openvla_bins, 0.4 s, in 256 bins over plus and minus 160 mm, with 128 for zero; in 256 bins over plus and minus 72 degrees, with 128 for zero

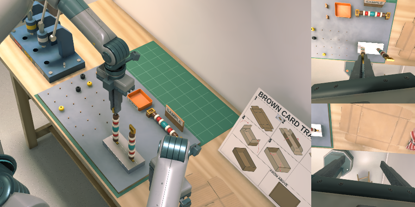R 31 292 1375, -6 68 74, 54 64 -54, 128. L -139 14 1671, -5 68 74, 77 49 -40, 7. Base. Camera 1480, 5 -67 -74

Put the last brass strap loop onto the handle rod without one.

128 128 128 128 128 128 255 127 133 134 128 128 128 1 128 128 128
